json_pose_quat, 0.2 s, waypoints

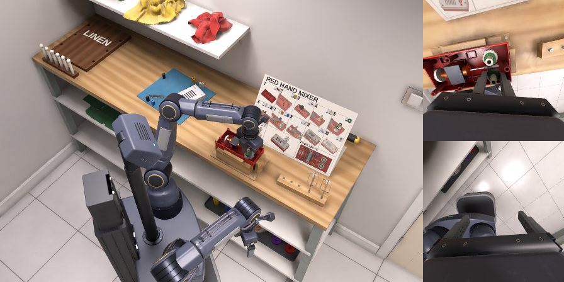R 296 -242 67, 0 0 -100, -1 -100 0, 110. L 437 100 107, 0 0 -100, 37 -93 0, 29. Base. Camera 17 -838 1484, 17 60 -79, 95 -30 -2
{"right": {"position": [0.296, -0.242, 0.067], "rotation": [0.002, -1.000, 0.004, 0.000], "gripper": 0.110}, "left": {"position": [0.437, 0.100, 0.107], "rotation": [0.000, -0.982, -0.191, 0.000], "gripper": 0.029}, "base": [0.000, 0.000, 0.000]}

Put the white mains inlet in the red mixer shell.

{"left": {"position": [0.437, 0.101, 0.114], "rotation": [0.000, -0.982, -0.190, 0.000], "gripper": 0.038}}
